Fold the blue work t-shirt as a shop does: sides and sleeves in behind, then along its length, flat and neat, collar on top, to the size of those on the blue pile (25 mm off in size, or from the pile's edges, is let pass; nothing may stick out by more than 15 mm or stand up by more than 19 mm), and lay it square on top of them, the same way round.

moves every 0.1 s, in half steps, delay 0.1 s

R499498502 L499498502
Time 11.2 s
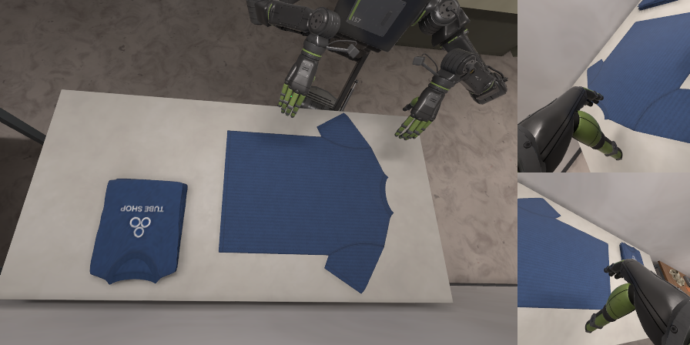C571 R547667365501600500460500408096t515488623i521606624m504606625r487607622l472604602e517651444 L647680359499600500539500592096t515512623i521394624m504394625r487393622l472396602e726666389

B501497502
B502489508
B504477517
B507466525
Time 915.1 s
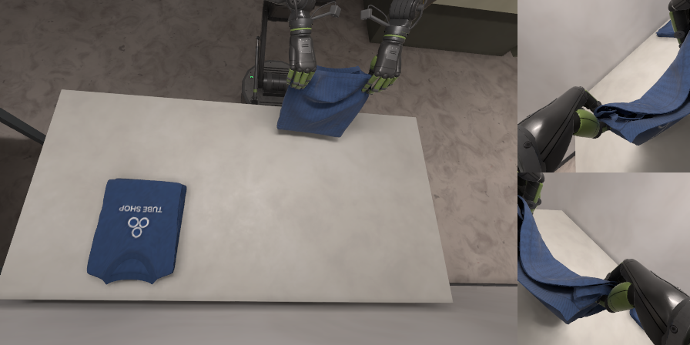C571 R548658374503598482517482403002t516534626i521552626m502549626r487547622l472549609e485631454 L603656374498598482514518597002t515465626i523448626m506447627r487453622l472451610e661621462

hold
R499496502
hold
hold
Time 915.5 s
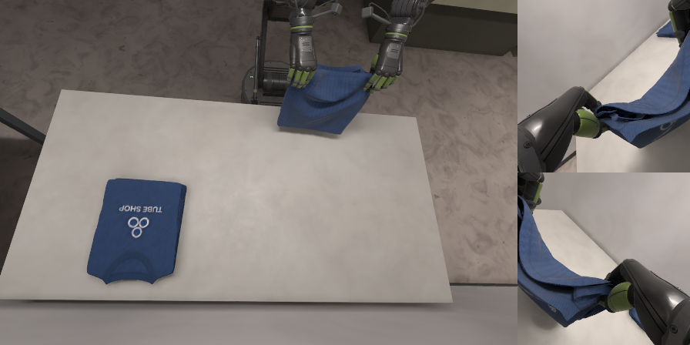C571 R548657374503598483517483403002t516534626i521552626m502549626r487547622l472549609e485631454 L603655374498598482514518597002t515465626i523448626m506447627r487453622l472451610e661621462

hold
hold
hold
hold
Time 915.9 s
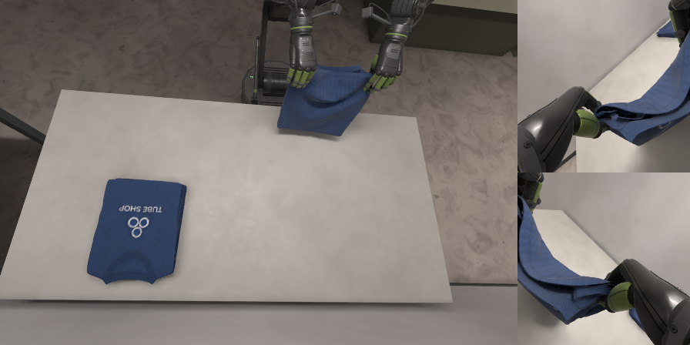C571 R547657374503598483517483403002t516534626i521552626m502549626r487547622l472549609e485631454 L603655374498598482514518597002t515465626i523448626m506447627r487453622l472451610e661621462

hold
hold
hold
hold
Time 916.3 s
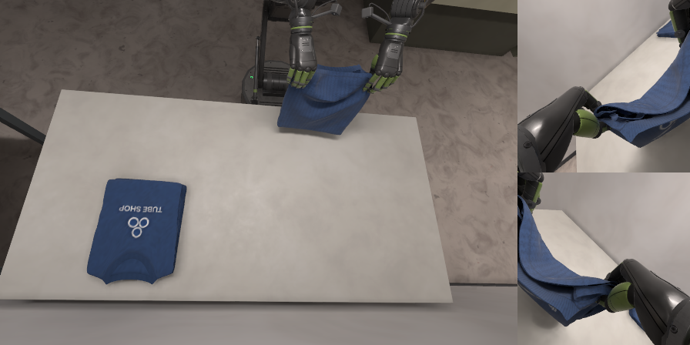C571 R547657374503598483517483403002t516534626i521552626m502549626r487547622l472549609e485631454 L603655374498598482514518597002t515465626i523448626m506447627r487453622l472451610e661621462

hold
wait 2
R499494504 L501494503
R497492503500502500500 L501490503
R497488503 L503488503
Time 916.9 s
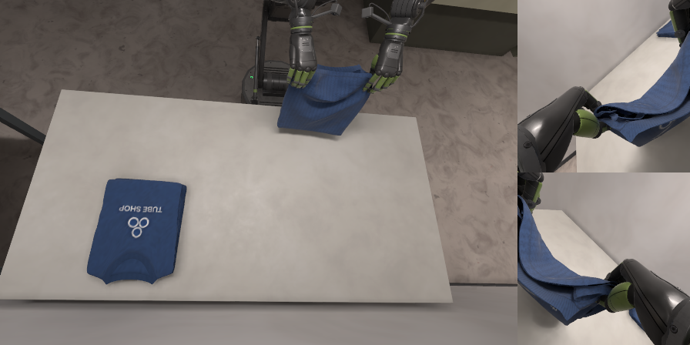C571 R547657374503598483517483403002t516534626i521552626m502549626r487547622l472549609e485631454 L604655374498598482514518597002t515465626i523448626m506447627r487453622l472451610e661621462

R497486503 L503488503
R497486503 L503486503500498500500
R495486502500502500500 L501484503
R495486502 L501486503
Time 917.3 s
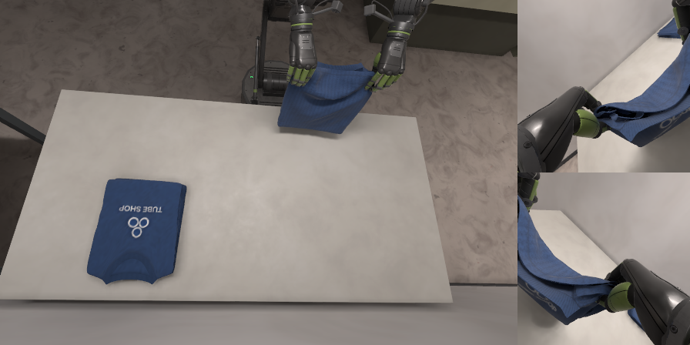C571 R547654374503598483516483403002t516534626i521552626m502549626r487547622l472549609e485629454 L604653374498598482513518598002t515465626i523448626m506447627r487453622l472451610e661620462

R497488501 L503488503
R497490501 L503488503
R497490503 L501490503
hold
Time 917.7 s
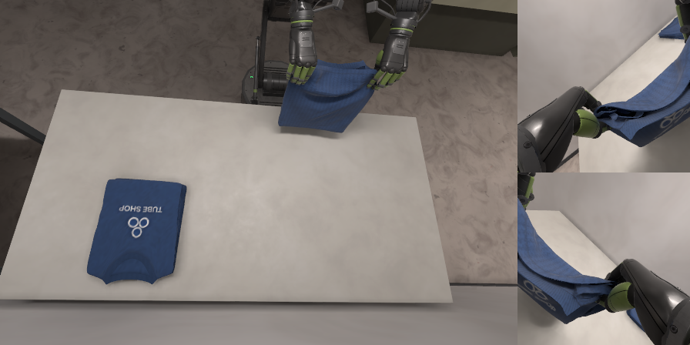C571 R546652373503598483515483403002t516534626i521552626m502549626r487547622l472549609e485629454 L605651374498598482513518598002t515465626i523448626m506447627r487453622l472451610e661620463

L499496504
hold
L501496503
hold
hold
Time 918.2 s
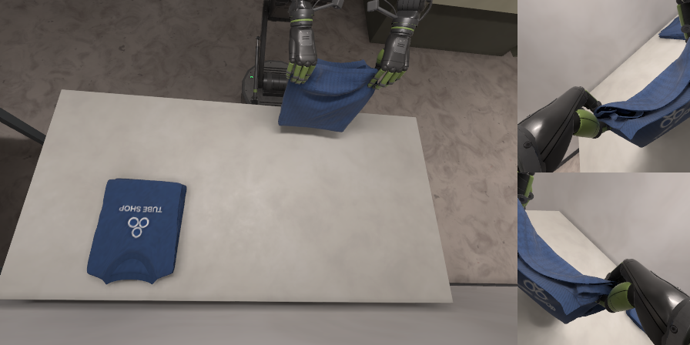C571 R546652374503598483515483403002t516534626i521552626m502549626r487547622l472549609e485629454 L605650374498598482513518598002t515465626i523448626m506447627r487453622l472451610e661619463

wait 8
L499498504
R500498506 L498498506 B501500500
R499498508 L499496508 B502500500
R499498510 L500496511 B504500500
R499498510 L498498512 B505500500
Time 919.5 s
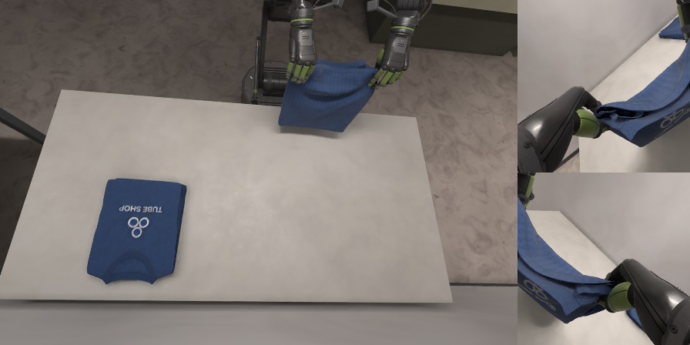C571 R546652374503598483515482403002t516534626i521552626m502549626r487547622l472549609e484629454 L605650375498598482513518598002t515465626i523448626m506447627r487453622l472451610e662619462

R498496512 L498498512 B506501500
R497496516 L499498515 B506501500
R500496519e494492506 L500496519 B507500500
R499498521 L499496521 B509500500
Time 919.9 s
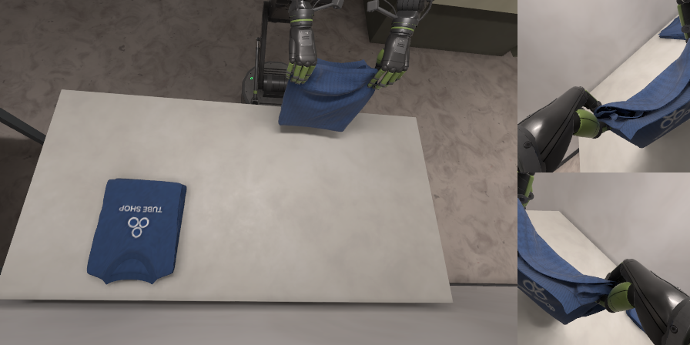C571 R546652374503598483515482403002t516534626i521552626m502549626r487547622l472549609e483628452 L605651374498598482513518598002t515465626i523448626m506447627r487453622l472451610e664619461

R496498524 L496496522 B510501500
R496498522 L498496523e506490508 B510501500
R498498525 L500498525 B511500500
R498496529 L498496529 B512500500
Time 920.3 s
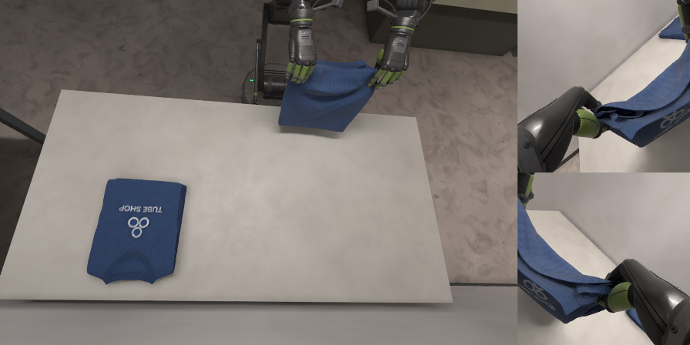C571 R546652374503598483515482403002t516534626i521552626m502549626r487547622l472549609e480628449 L605650374498598482513518598002t515465626i523448626m506447627r487453622l472451610e666618459

R496496528 L496498528 B513501500
R498498529 L496496528 B514501500
R499498532 L499498532 B514501500
R498498531 L499498532 B514501500
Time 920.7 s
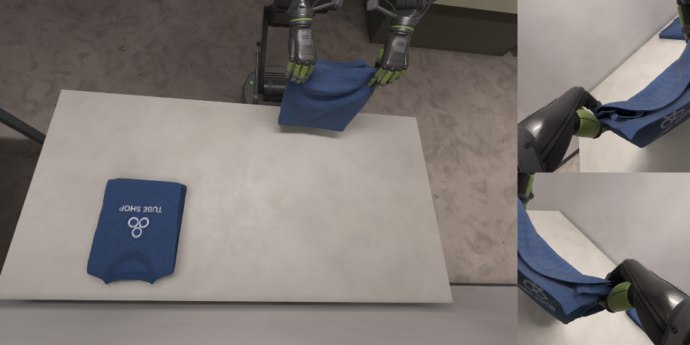C571 R546652374503598482515482403002t516534626i521552626m502549626r487547622l472549609e477627445 L605650375498598482513518597002t515465626i523448626m506447627r487453622l472451610e670617455

R496496535 L496496535 B515501500
R496496535 L496496537 B516501500
R496498535 L498496535 B516501500
R496500535 L499498534e507492511 B516501500
